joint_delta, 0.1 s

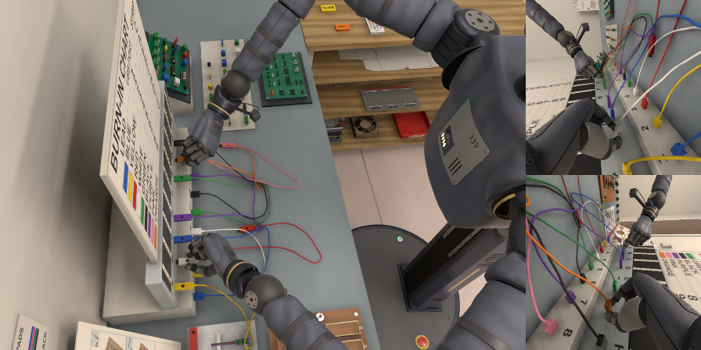R joints 99 35 -139 82 62 18 -22, 674 -143 125, 76 13 -64, -10 99 9, 2, tips 13 36 124, 16 59 126, 6 45 63, -10 43 56, -22 42 51. L joints 65 48 -87 96 35 -12 -25, 644 127 126, 82 -3 -57, -2 100 -8, 3, tips 14 -34 124, 16 -58 125, 7 -45 63, -11 -43 56, -22 -42 51. Torso joints 720. Base. Camera 512 449 992, -3 -53 -85, -100 2 2

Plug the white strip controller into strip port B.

R519478467478442527593498t502510497i502490497m500500500r500500500l500500500 L527499467488526526492497t501493498i501507498m500500500r500500500l501501500 B500500500
